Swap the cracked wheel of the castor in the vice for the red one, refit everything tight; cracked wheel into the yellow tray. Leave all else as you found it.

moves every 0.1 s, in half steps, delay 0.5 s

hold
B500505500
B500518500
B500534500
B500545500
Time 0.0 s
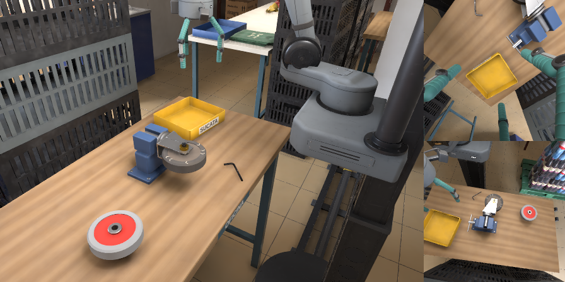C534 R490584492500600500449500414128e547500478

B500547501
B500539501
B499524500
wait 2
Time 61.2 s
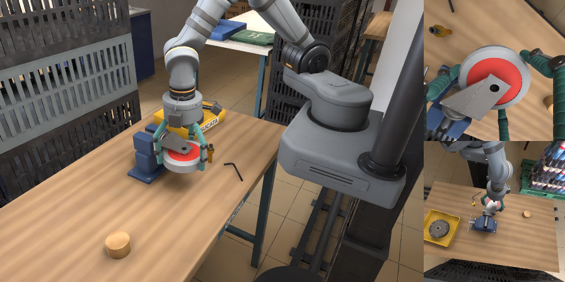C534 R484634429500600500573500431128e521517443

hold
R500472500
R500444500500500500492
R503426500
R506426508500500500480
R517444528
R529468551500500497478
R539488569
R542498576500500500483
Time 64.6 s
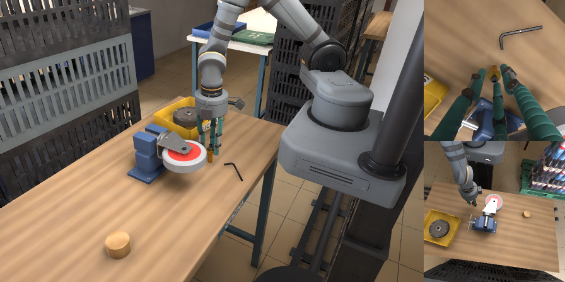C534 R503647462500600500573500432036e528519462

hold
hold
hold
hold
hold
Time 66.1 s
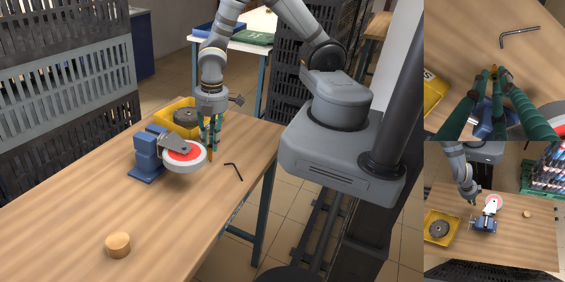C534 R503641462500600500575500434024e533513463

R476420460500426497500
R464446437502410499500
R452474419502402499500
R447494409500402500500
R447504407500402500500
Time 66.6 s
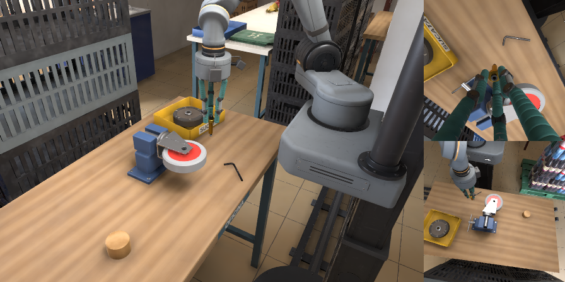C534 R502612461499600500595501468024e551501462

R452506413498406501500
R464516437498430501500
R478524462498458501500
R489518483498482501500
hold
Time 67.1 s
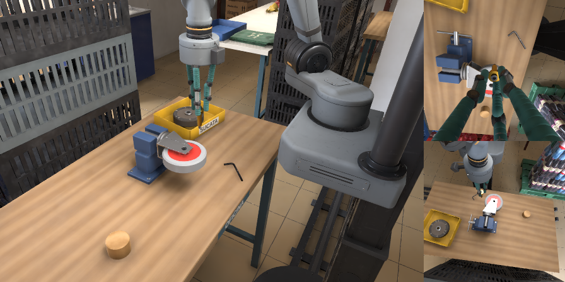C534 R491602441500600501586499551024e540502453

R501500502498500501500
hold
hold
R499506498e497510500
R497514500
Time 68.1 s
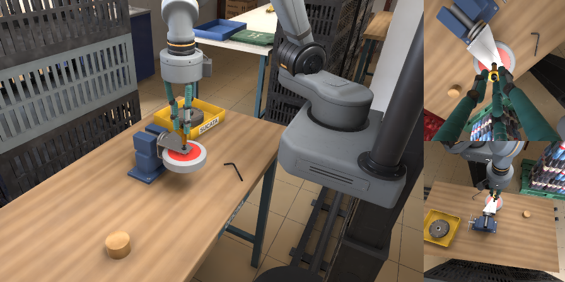C534 R484608429500600500555500584024e532506447

R500530500
R500530500
R500524500
R500522500
R500520500
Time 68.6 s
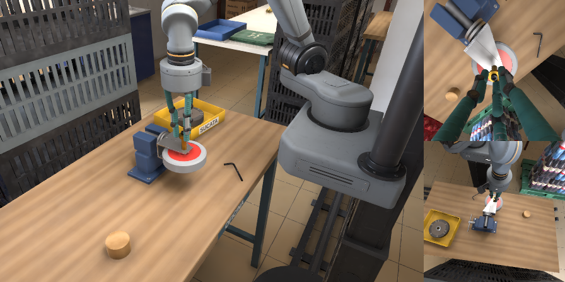C534 R484614429500600500555500584024e530508447

R500512500
hold
hold
R500502500500500500510
R500502500500500500506
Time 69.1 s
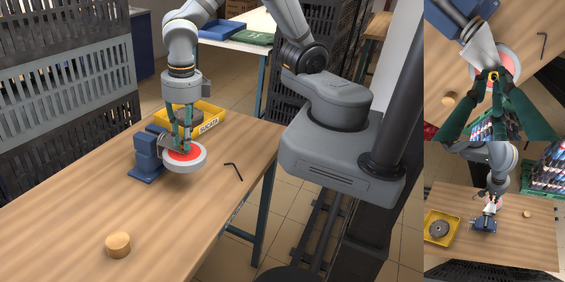C534 R484621429500600500555500584024e527510445

hold
hold
R500494500
R500482500
R500480500500500500490
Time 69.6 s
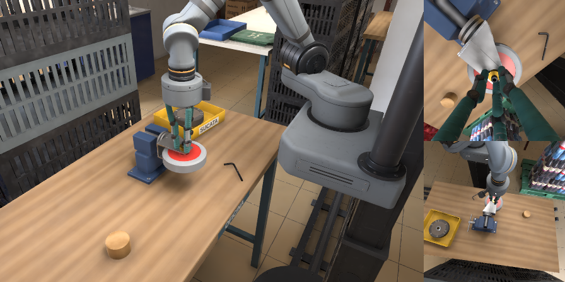C534 R484622429500600500555500584025e527511445

hold
hold
hold
hold
hold
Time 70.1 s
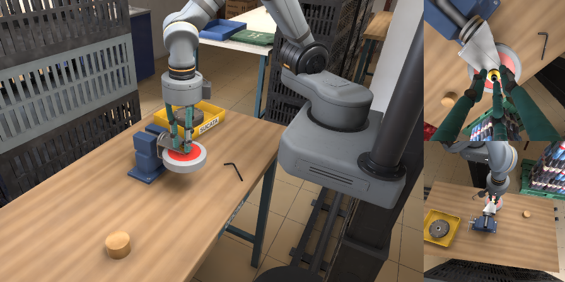C534 R484620429500600500555500584029e528509446

R500500500500500500487
hold
hold
hold
hold
hold
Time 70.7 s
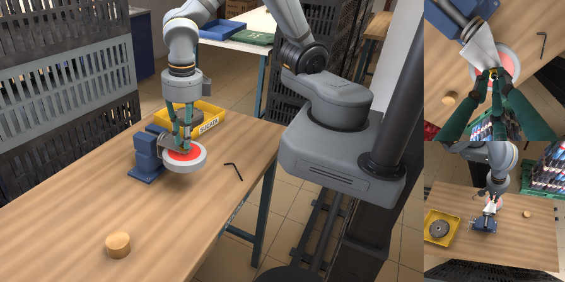C534 R484619429500600500555500584020e528509446

hold
hold
hold
hold
R498500501500526500500
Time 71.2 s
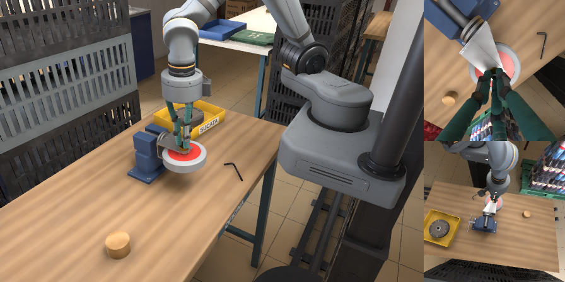C534 R484619429500600500555500584012e528509446

R498500501500574500500
R498500501500606500500
R498500501500616500500
R498500501500618500500
R498500501500616500500
R498500501500616500500e506510505
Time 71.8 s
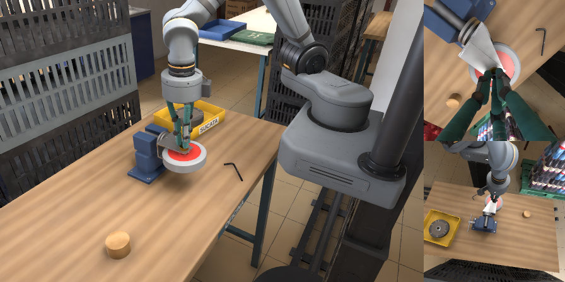C534 R484619429500600500574500567012e528509446

R498500501500618500500
R500500500500618500500
R498500501500618500500
R500500500500618500500
R500500500501618502500
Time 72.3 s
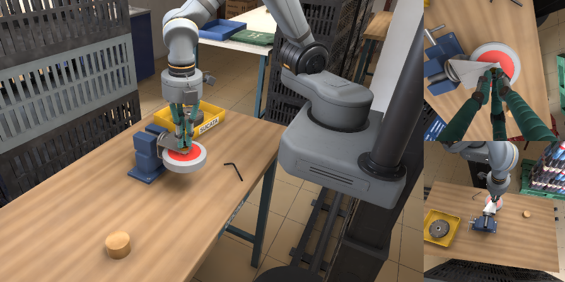C534 R484619429500600500593500464012e528510446

R500500500501616502500
R500500500500618500500
R498500501500618500500
R500500500500618500500
R500500500501618502500
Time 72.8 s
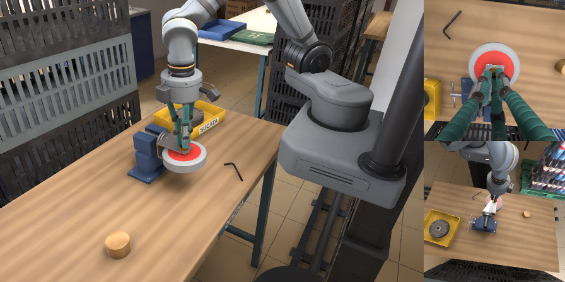C534 R484619429500600500509500400012e529511446

R500500500500618500500
R500500500500618500500
R500500500500618500500e508510501
R500500500500618500500
R500500500501618502500
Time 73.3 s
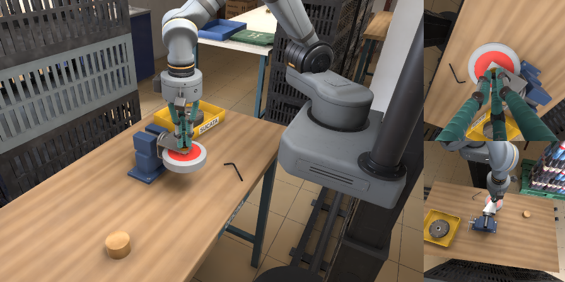C534 R484619429500600500415500447012e529512446

R500500500500618500500
R500500500500618500500
R500500500500590500510
R500498500500544500509
hold
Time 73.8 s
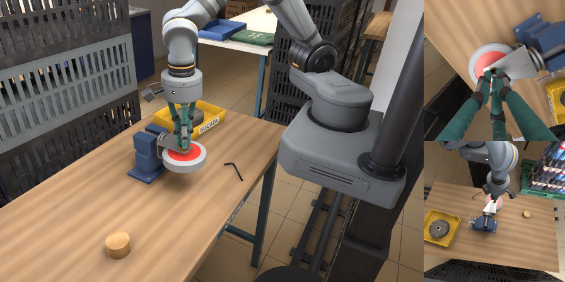C534 R484619429500600500415500553012e530513447

hold
hold
hold
R500500500500450500500
R500500500500402500500
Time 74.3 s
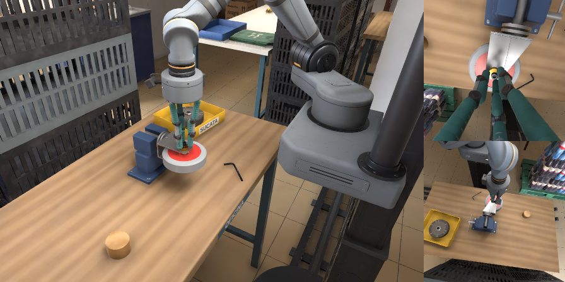C534 R484619429500600500464500593021e531514447

R500502500500384500500
R498502501500382500500
R500500500500382500500
R500500500500382500500
R500500500500382500500
R500500500500382500500
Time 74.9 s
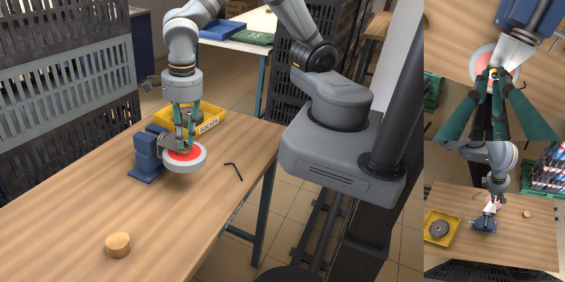C534 R484619429500600500425500567021e530513447

R500500500500382500500e500500500
R500500500500382500500
R500500500500384500500
R500500500500382500500
R500500500500382500500
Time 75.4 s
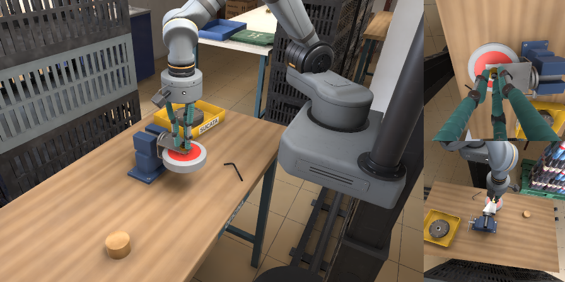C534 R484619429500600500407500463021e529511447

R500500500500382500500
R500500500500382500500
R500500500500384500500
R500500500500382500500
R500500500500382500500
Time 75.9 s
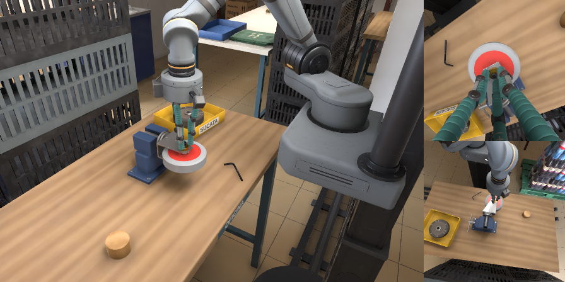C534 R484619429500600500492500400021e529511446

R500500500501384502500
R500500500501382502500
R500500500502382499500
R500500500502382499500
R498500501500382500500e502504503
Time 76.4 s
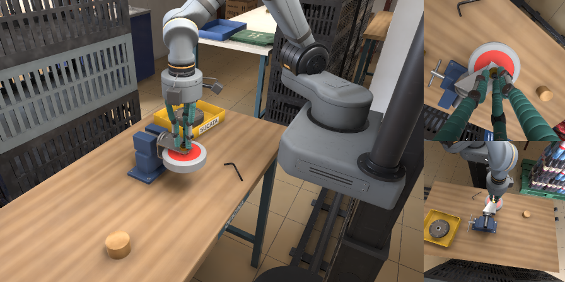C534 R484619429500600499586500449021e528510446

R500500500500382500500
R503500500500382500500
R500500500500390500486
R497500500500432500500
R500500500500476500500
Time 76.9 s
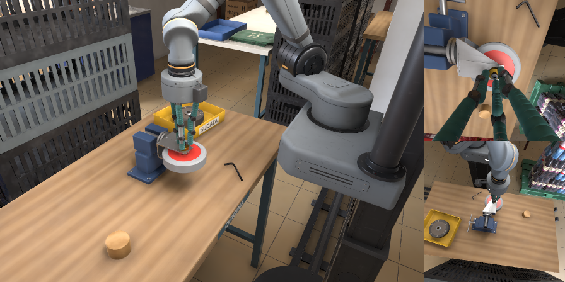C534 R484619429500600500584500554021e528509446

hold
hold
hold
hold
hold
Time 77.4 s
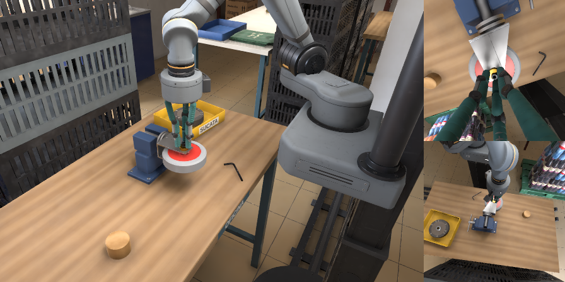C534 R484619429500600500514500599013e528509446

hold
hold
hold
hold
R500498503
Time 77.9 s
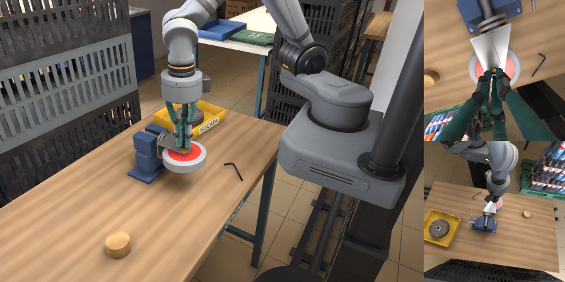C534 R484619429500600500514500599012e528509446

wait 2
R500498503500548500500
R500498503500598500500
R500498503500618500500
R500498503500618500500
R500498503500618500500
R500498503500620500500e505504503
R500498503502620499500
R500498503500618500500
R500498503500618500500
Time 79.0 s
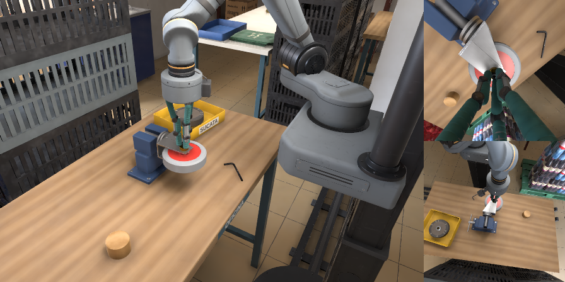C534 R484619429500600500574500568012e528509446

R500498503500620500500
R500498503500620500500
R500498503500620500500e502508503
R500498503500618500500
R500498503500618500500
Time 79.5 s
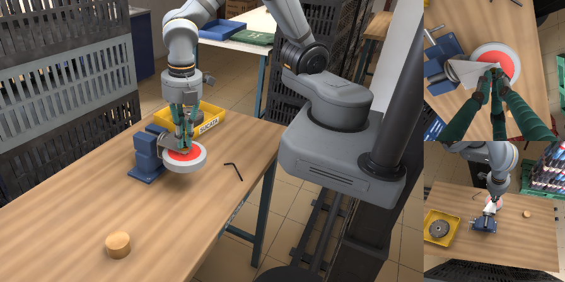C534 R484620429500600500594500465012e528510446

R500498503500620500500
R500498503500620500500
R500498503500620500500
R500498503500620500500
R500498503500618500500
